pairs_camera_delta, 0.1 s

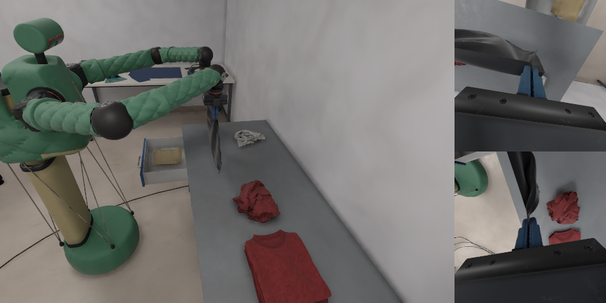R -62 -173 1140, -5 81 59, 97 -9 21, 2. L -135 -374 1407, -6 81 58, -22 -58 79, 2. Base. Camera 1814, 5 -81 -58

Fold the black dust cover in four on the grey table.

R: position x=+1 y=+1 z=+0 rotation rx=-0.3 ry=+0.1 rz=-0.1 grip=-2 | L: position x=+0 y=+1 z=+1 rotation rx=+0.2 ry=+0.0 rz=+0.0 grip=+1 | base forward=+0 left=+0 turn_left=+0.0
